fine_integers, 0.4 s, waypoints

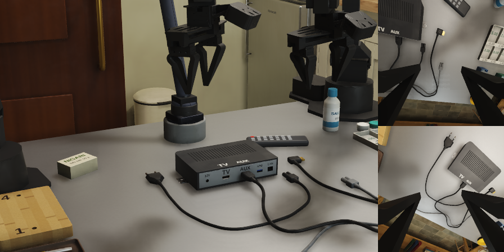R 308 -151 224, 5 0 -100, -50 86 -2, 66. L 343 110 199, -1 7 -100, 0 100 7, 66. Camera 1221 -717 514, -81 48 -33, 52 86 -1
30838,-15072,22368,-8087,29819,-141,6600,34342,10998,19931,55,-31257,-1082,6600

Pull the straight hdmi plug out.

31237,-11037,18646,-17548,24974,981,6600,34441,12847,19980,33,-31260,-1057,6600
